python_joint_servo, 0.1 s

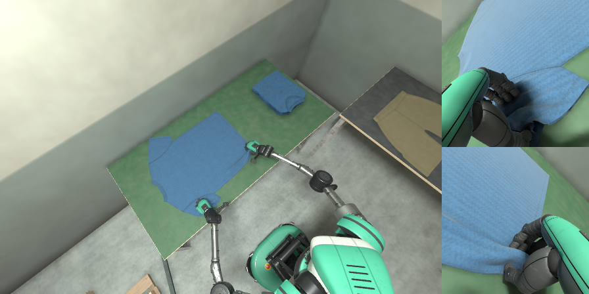R joints 76 26 -63 49 48 -49 24, 747 -233 14, 6 0 -100, 100 0 6, 23, tips 16 32 122, 20 69 125, 4 72 125, -13 72 122, -28 74 109. L joints 78 47 -79 84 48 -54 47, 651 230 16, 3 1 -100, -100 0 -3, 55, tips 14 -12 124, 21 -83 126, 4 -83 125, -13 -83 122, -28 -85 109. Torso joints 211. Base. Camera 400 253 1366, 34 -24 -91, -64 -76 -4
right.servo_j([1.321, 0.456, -1.098, 0.855, 0.841, -0.863, 0.422])
right.gripper.move(0.023)
right.move_thumb(0.016, 0.032, 0.122)
right.move_index(0.020, 0.069, 0.125)
right.move_middle(0.004, 0.072, 0.125)
right.move_ring(-0.013, 0.072, 0.122)
right.move_little(-0.028, 0.074, 0.109)
left.servo_j([1.364, 0.819, -1.387, 1.471, 0.839, -0.951, 0.822])
left.gripper.move(0.055)
left.move_thumb(0.014, -0.012, 0.124)
left.move_index(0.021, -0.083, 0.126)
left.move_middle(0.004, -0.083, 0.125)
left.move_ring(-0.013, -0.083, 0.122)
left.move_little(-0.028, -0.085, 0.109)
torso.move(0.211)
base.move(0.000, 0.000, 0.000)

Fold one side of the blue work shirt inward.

right.servo_j([1.323, 0.446, -1.098, 0.835, 0.845, -0.860, 0.412])
right.gripper.move(0.040)
right.move_thumb(0.015, 0.018, 0.124)
right.move_index(0.021, 0.075, 0.125)
right.move_middle(0.004, 0.074, 0.125)
right.move_ring(-0.013, 0.075, 0.122)
right.move_little(-0.028, 0.077, 0.109)
left.servo_j([1.352, 0.818, -1.391, 1.468, 0.817, -0.932, 0.834])
left.gripper.move(0.053)
left.move_thumb(0.015, -0.014, 0.125)
left.move_index(0.021, -0.082, 0.125)
left.move_middle(0.004, -0.082, 0.125)
left.move_ring(-0.013, -0.079, 0.122)
left.move_little(-0.028, -0.081, 0.109)
